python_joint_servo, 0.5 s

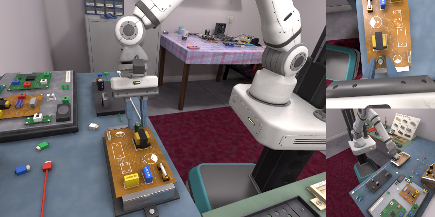R joints -17 36 98 28 49 -108, 571 235 61, -10 34 -93, 96 27 0, 24. Torso joints 428. Camera 566 654 358, -12 -85 -51, -99 8 9
arm.servo_j([-0.290, 0.632, 1.718, 0.491, 0.853, -1.893])
arm.gripper.move(0.024)
torso.move(0.428)

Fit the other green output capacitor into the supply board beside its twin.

arm.servo_j([-0.213, 0.533, 1.792, 0.513, 0.790, -1.688])
